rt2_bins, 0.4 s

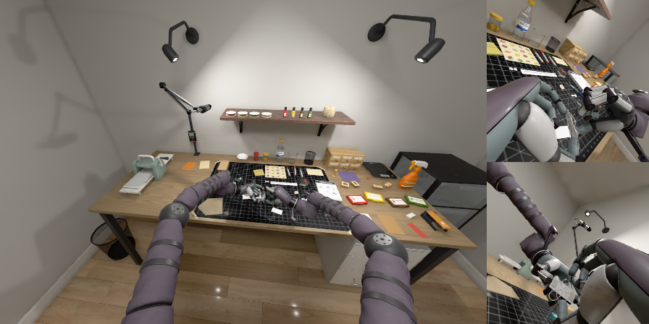R 738 -28 125, 34 81 -48, 19 44 88, 25, tips 15 13 121, 15 71 123, 6 35 80, -8 32 70, -22 32 63. L 734 -33 118, -40 -85 -33, -91 40 6, 24, tips 15 -14 122, 15 -71 122, 7 -35 74, -8 -33 65, -22 -33 58. Camera 64 10 792, 83 9 -54, 11 -99 0

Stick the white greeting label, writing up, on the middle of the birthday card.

0 112 90 144 119 125 116 196 128 128 128 128 128 128 128 128 128 128 128 128 128 128 128 135 140 125 159 90 108 208 128 128 128 128 128 128 128 128 128 128 128 128 128 128 128
